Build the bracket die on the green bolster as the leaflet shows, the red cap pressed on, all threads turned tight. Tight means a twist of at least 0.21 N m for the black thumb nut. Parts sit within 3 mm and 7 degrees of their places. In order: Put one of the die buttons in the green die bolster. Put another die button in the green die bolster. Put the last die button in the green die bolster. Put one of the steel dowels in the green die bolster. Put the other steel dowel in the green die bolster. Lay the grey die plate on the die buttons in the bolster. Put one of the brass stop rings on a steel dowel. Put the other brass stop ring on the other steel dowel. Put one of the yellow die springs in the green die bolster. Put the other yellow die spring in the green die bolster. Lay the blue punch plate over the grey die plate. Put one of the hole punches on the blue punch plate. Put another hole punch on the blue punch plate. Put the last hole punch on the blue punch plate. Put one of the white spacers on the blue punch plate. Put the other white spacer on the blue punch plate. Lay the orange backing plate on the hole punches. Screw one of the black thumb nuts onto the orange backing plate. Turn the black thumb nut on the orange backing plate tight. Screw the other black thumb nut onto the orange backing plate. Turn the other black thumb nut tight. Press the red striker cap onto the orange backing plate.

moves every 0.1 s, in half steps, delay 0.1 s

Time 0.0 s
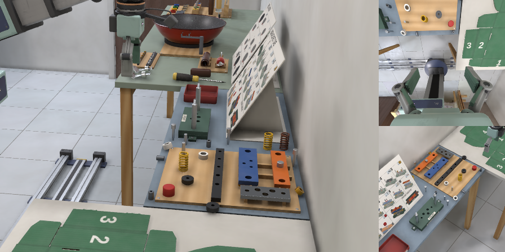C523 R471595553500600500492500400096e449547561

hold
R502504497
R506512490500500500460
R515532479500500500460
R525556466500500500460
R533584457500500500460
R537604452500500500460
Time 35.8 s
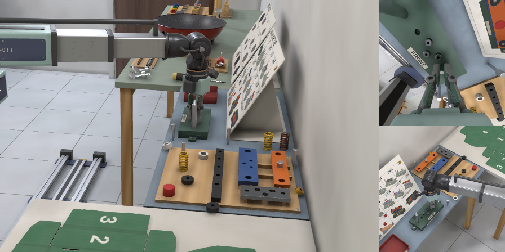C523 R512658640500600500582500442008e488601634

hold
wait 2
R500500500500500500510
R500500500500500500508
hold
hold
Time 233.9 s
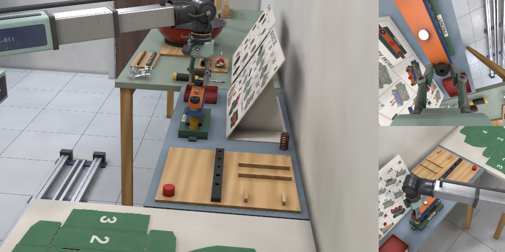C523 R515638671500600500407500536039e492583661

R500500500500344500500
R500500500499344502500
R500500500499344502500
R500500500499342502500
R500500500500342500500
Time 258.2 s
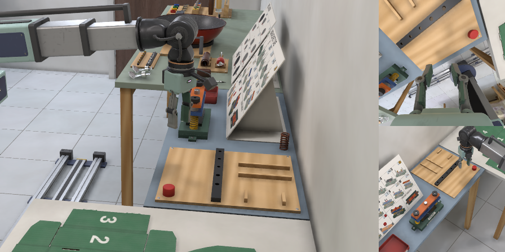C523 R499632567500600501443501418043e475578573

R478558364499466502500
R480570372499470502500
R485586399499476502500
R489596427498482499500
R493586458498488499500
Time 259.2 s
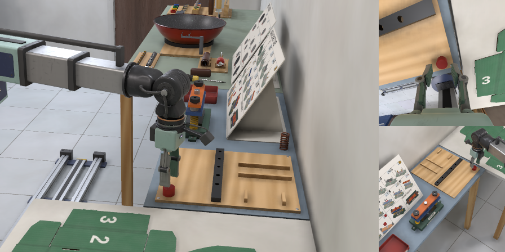C523 R495656539500600500465500406043e471599547

hold
R500506500
R500514500
R500528500
R500538500
R500538500
R500532500
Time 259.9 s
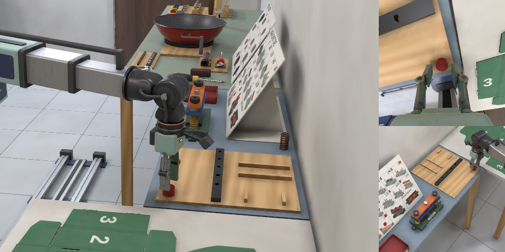C523 R495660539500600500465500406043e471602547

R500520500
R500512500
hold
hold
R500502500500500500475
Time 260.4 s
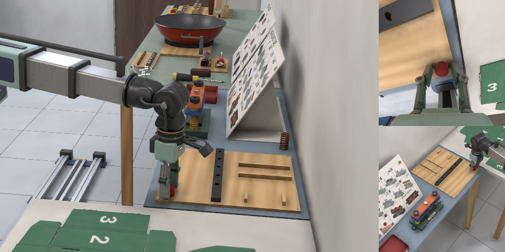C523 R495664539500600500465500406043e471605547

hold
hold
hold
hold
hold
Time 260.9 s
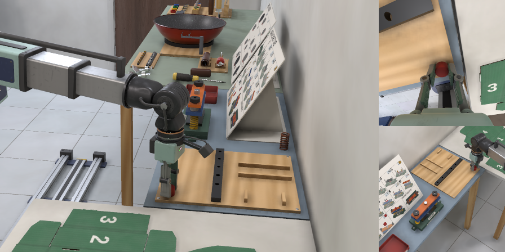C523 R495664539500600500465500406028e471605547

R500486500
R500470500
R502438508
R504412521
R509398550
R512400580
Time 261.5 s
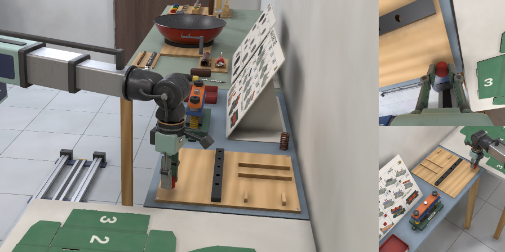C523 R495657540500600500465500406028e472599548

R518414608
R521428626
R523442634
R523452641
R524460644
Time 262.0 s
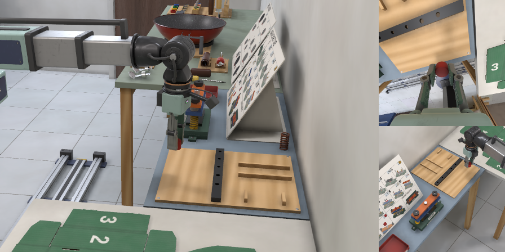C523 R498640559500600499465499406028e474585565

R523468646
R525474647
R525476647
R525480647
R525482647
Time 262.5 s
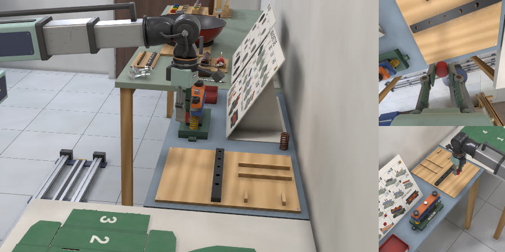C523 R503633588500600499465499406028e478579589

R525486647
R525488647
R524492648
R524494648
R525496650
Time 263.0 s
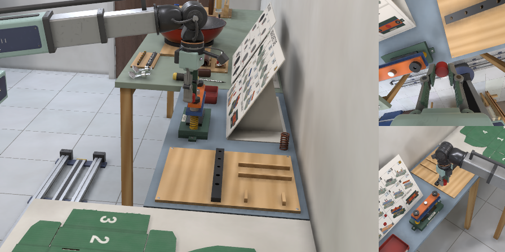C523 R508630616500600499465499406028e483577614

R525498647
R524502637
R520506620
R514514588
R509520555
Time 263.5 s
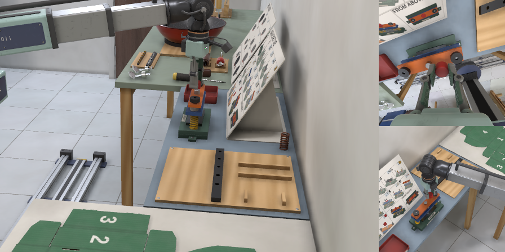C523 R512630644500600499465499406028e488576638

R503518525
hold
R501504503
hold
hold
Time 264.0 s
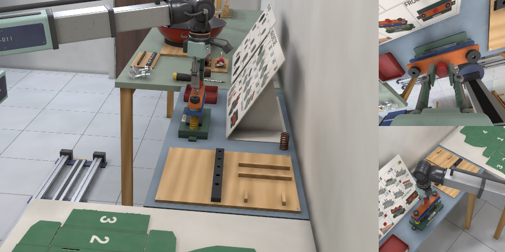C523 R513633651500600500465500406028e489579644

R500506500
R499512502
R499518502
R500522500
R500524500
R500522500
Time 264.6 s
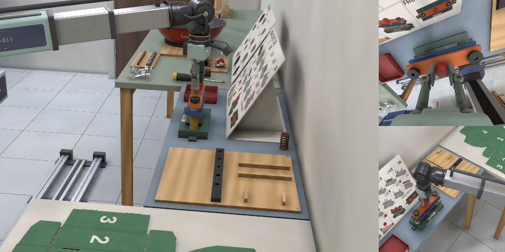C523 R513635651500600500465500406028e489581644

hold
R500508500
hold
R500502500
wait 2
R500508500
R500514500
R500518500
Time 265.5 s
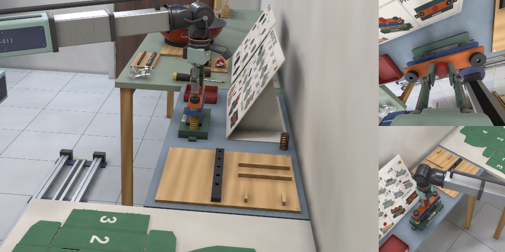C523 R513638651500600500465500406028e489583644

R500524500
hold
hold
hold
R500514500
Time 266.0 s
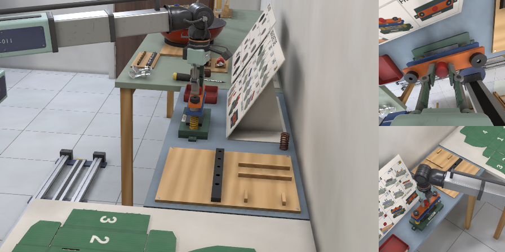C523 R513638651501600500465500406028e489584644

R500508500
R500502500
R500496500
hold
hold
